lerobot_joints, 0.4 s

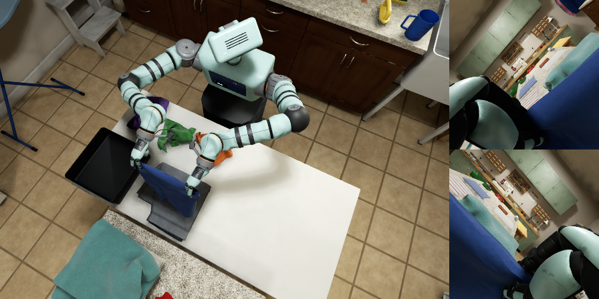R joints 98 49 -50 94 67 -98 90, 680 -103 1106, 47 0 -88, 88 1 47, 3, tips 14 23 104, 18 38 104, 3 38 106. L joints 139 57 -111 96 75 -61 104, 679 115 1108, 47 0 -88, -88 -1 -47, 3, tips 14 -26 104, 18 -42 105, 4 -42 105. Torso joints 158. Base. Camera 805 304 2014, -34 -16 -93, -44 90 1
{"right_j1.pos": 97.9, "right_j2.pos": 48.8, "right_j3.pos": -49.7, "right_j4.pos": 94.4, "right_j5.pos": 66.9, "right_j6.pos": -97.6, "right_j7.pos": 89.6, "right_grip.pos": 4, "right_thumb_x.pos": 13.8, "right_thumb_y.pos": 22.6, "right_thumb_z.pos": 103.8, "right_index_x.pos": 17.9, "right_index_y.pos": 38.1, "right_index_z.pos": 104.1, "right_middle_x.pos": 3.2, "right_middle_y.pos": 37.9, "right_middle_z.pos": 105.6, "left_j1.pos": 139.1, "left_j2.pos": 56.9, "left_j3.pos": -111.2, "left_j4.pos": 95.8, "left_j5.pos": 74.7, "left_j6.pos": -61.5, "left_j7.pos": 104.5, "left_grip.pos": 4, "left_thumb_x.pos": 14.1, "left_thumb_y.pos": -26.3, "left_thumb_z.pos": 103.9, "left_index_x.pos": 18.5, "left_index_y.pos": -41.6, "left_index_z.pos": 105.4, "left_middle_x.pos": 4.3, "left_middle_y.pos": -42.3, "left_middle_z.pos": 105.0, "t1.pos": 158.4, "forward.pos": 0.0, "left.pos": 0.0, "turn_left.pos": 0.0}

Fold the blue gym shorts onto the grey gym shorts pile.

{"right_j1.pos": 97.9, "right_j2.pos": 48.8, "right_j3.pos": -49.6, "right_j4.pos": 94.5, "right_j5.pos": 66.9, "right_j6.pos": -97.6, "right_j7.pos": 89.6, "right_grip.pos": 0, "right_thumb_x.pos": 17.5, "right_thumb_y.pos": 60.9, "right_thumb_z.pos": 85.1, "right_index_x.pos": 13.9, "right_index_y.pos": 15.1, "right_index_z.pos": 88.7, "right_middle_x.pos": 5.4, "right_middle_y.pos": 24.4, "right_middle_z.pos": 96.3, "left_j1.pos": 139.1, "left_j2.pos": 57.0, "left_j3.pos": -111.2, "left_j4.pos": 95.9, "left_j5.pos": 74.6, "left_j6.pos": -61.5, "left_j7.pos": 104.5, "left_grip.pos": 0, "left_thumb_x.pos": 17.9, "left_thumb_y.pos": -64.8, "left_thumb_z.pos": 82.8, "left_index_x.pos": 13.6, "left_index_y.pos": -14.6, "left_index_z.pos": 88.0, "left_middle_x.pos": 4.2, "left_middle_y.pos": -29.0, "left_middle_z.pos": 96.7, "t1.pos": 158.5, "forward.pos": 0.0, "left.pos": 0.1, "turn_left.pos": 0.0}
